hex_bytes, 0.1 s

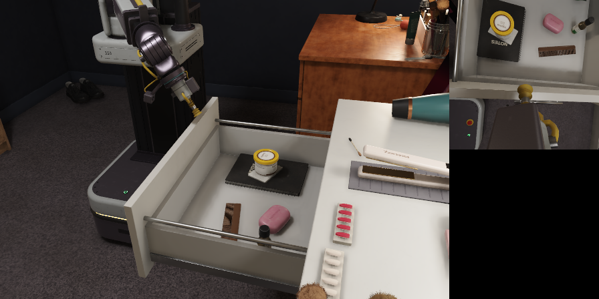R -88 480 955, 50 83 -25, 0 -29 -96, 40. Camera 687, -2 53 85, 100 4 0

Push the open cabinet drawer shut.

7707FC7A18018C2886000
